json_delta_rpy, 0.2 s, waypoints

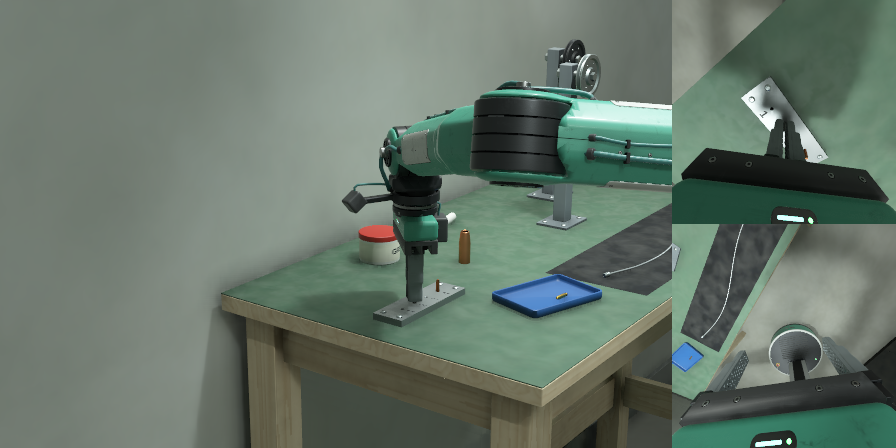R 577 24 311, 0 0 -100, 0 -100 0, 110. L 446 700 28, -1 0 -100, 100 -1 -1, 4. Camera -1054 969 599, 95 -10 -29, -11 -99 -1

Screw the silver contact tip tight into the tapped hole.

{"right": {"position": {"x": 0.3, "y": 0.3, "z": -0.1}, "rotation": {"roll": 0.1, "pitch": 0.0, "yaw": 0.0}}, "left": {"position": {"x": 0.9, "y": -0.4, "z": 0.3}, "rotation": {"roll": -0.1, "pitch": 0.1, "yaw": -11.5}}}
